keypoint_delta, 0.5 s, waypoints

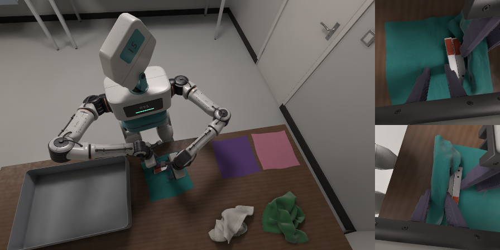R -107 1054 371, 25 96 10, 36 1 -93, 32. L -40 1070 305, -29 96 -2, -35 -9 93, 35. Base. Camera 1888, 5 86 51, 100 -6 0

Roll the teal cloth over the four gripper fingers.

R500499500503501493497501507 L495503515496500513509501478 B500500500
